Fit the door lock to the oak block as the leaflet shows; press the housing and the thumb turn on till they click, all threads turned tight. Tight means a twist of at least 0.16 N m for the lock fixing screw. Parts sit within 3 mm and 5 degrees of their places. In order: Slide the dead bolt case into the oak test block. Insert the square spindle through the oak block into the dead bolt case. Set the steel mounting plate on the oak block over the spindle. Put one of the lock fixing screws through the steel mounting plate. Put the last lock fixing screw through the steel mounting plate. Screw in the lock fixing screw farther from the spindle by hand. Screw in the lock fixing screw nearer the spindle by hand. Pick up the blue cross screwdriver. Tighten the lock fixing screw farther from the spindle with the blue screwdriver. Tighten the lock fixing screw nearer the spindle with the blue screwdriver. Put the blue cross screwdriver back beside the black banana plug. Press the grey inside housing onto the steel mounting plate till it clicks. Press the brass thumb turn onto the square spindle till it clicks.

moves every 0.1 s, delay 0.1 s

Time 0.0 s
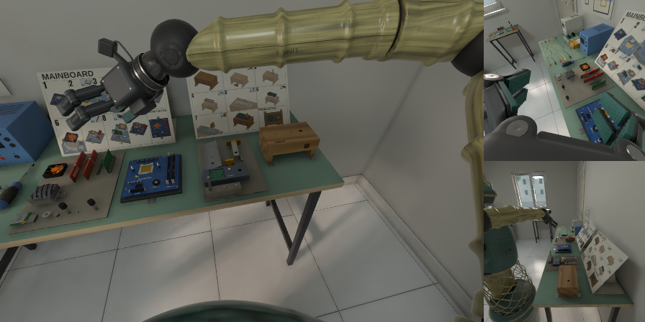C542 R428556348416555501529542586112e595516335

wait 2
R500501501501500500500
R500503503502499499500
R501504505503498498500e499501501
R501506508504498498500e498499500
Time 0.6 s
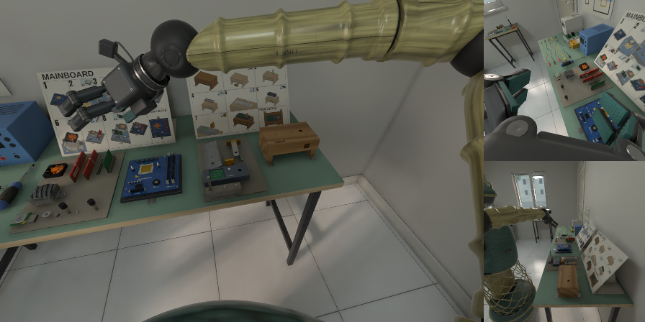C542 R428556349417555502528540587112e595517335

R502507510505498498500e498499500
R502508511506497497500e498499500
R503510514508496496500e497498500
R504512515509495495500e497499501
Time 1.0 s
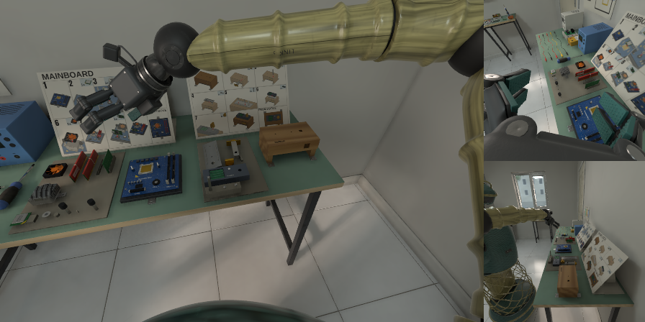C542 R429560353419558503526532591112e594516335

R505513517509495495500e496499501
R506514519510494495500e496498500
R506515520511493494500e495498500
R507516521512492493500e495499501
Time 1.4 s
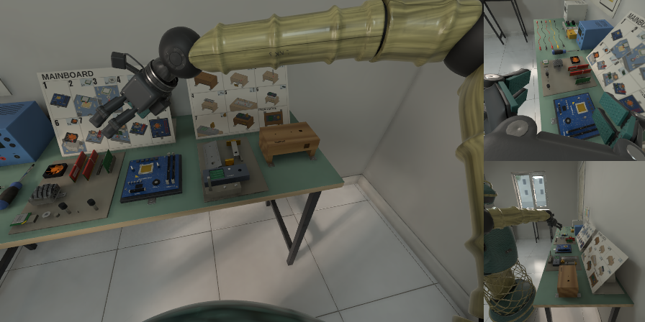C542 R431566361423564505519516597112e593516336

R508517523512491493500e495498501
R510519524512490492500e494497500
R511519525512490492500e494497500
R512519525513489491500e494497500
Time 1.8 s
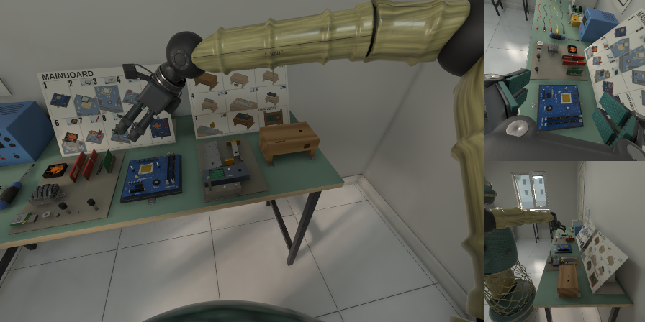C542 R435573371430571506506497600112e591516336

R514519525513488491500e494498501
R515520525513487491500e494498501
R517520526513486491500e493497500
R518520526512485490500e492497500
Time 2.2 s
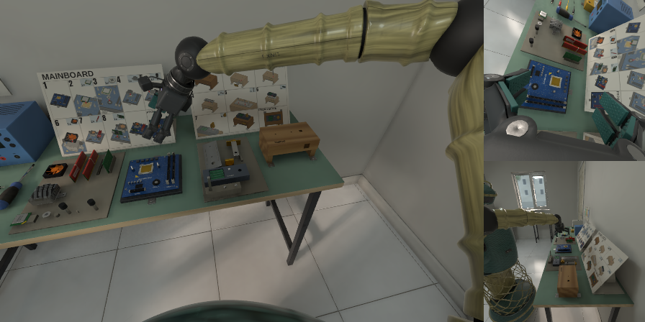C542 R442582382438578508485478597112e589517337

R518519525512485490500e492497501
R519518525511484490500e492497501
R521518525510483490500e492497500
R522517524510483490500e492497500
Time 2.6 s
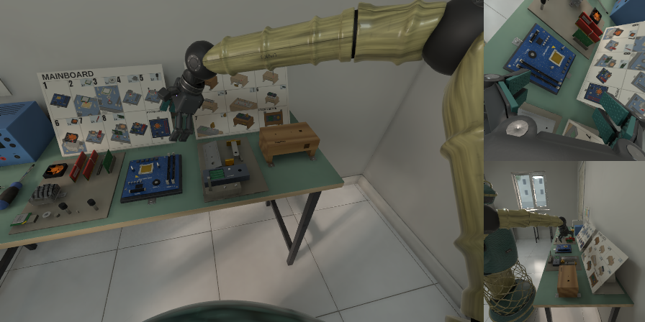C542 R450590393448585508459467585112e586516338

R522516523510483490500e493497500
R522515522509482491500e492498501
R522514522508482491500e492498501
R523513521507482491500e492498501
